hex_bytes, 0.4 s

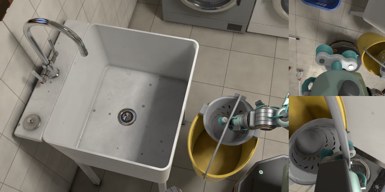R 222 1242 483, -59 77 24, -72 -63 28, 40. L -3 1091 132, 0 100 0, 26 0 96, 40. Camera 1989, -7 89 44, 100 8 0

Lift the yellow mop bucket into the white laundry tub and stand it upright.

80292969B8008008000007FC80A62E800800800000
